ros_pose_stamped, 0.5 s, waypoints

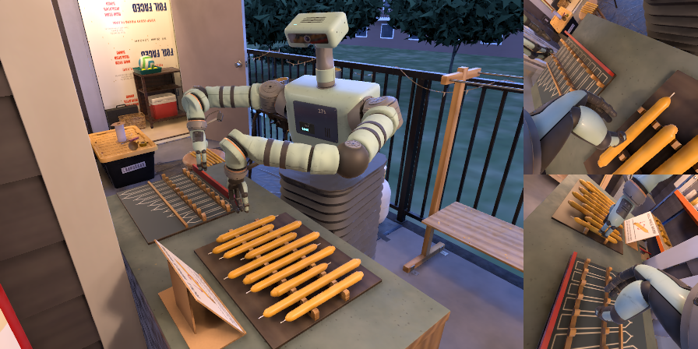R 474 -189 996, -12 -13 -98, 67 73 -17, 27, tips 12 19 104, 17 59 105, 4 59 105. L 524 53 942, 8 40 -91, 18 90 41, 27, tips 13 -20 104, 18 -60 105, 4 -60 105. Base. Camera 1080 711 1468, -63 -64 -44, -70 71 -4
right_pose: {position: {x: 0.4738, y: -0.1890, z: 0.9957}, orientation: {x: -0.361, y: -0.928, z: 0.082, w: 0.031}}
right_gripper: {position: 0.0274}
right_thumb: {thumb_x: 0.0125, thumb_y: 0.0191, thumb_z: 0.1044}
right_index: {index_x: 0.0174, index_y: 0.0588, index_z: 0.1054}
right_middle: {middle_x: 0.0035, middle_y: 0.0594, middle_z: 0.1054}
left_pose: {position: {x: 0.5236, y: 0.0532, z: 0.9419}, orientation: {x: 0.099, y: 0.973, z: 0.206, w: 0.021}}
left_gripper: {position: 0.0274}
left_thumb: {thumb_x: 0.0127, thumb_y: -0.0196, thumb_z: 0.1043}
left_index: {index_x: 0.0177, index_y: -0.0596, index_z: 0.1052}
left_middle: {middle_x: 0.0035, middle_y: -0.0595, middle_z: 0.1054}
base: {forward: 0.0000, left: 0.0000, turn_left: 0.000}

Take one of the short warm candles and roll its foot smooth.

right_gripper: {position: 0.0277}
right_thumb: {thumb_x: 0.0126, thumb_y: 0.0188, thumb_z: 0.1045}
right_index: {index_x: 0.0173, index_y: 0.0590, index_z: 0.1054}
right_middle: {middle_x: 0.0035, middle_y: 0.0592, middle_z: 0.1049}
left_pose: {position: {x: 0.5289, y: 0.0758, z: 0.8917}, orientation: {x: 0.099, y: 0.973, z: 0.206, w: 0.021}}
left_thumb: {thumb_x: 0.0124, thumb_y: -0.0196, thumb_z: 0.1041}
left_index: {index_x: 0.0177, index_y: -0.0598, index_z: 0.1052}
left_middle: {middle_x: 0.0036, middle_y: -0.0593, middle_z: 0.1057}
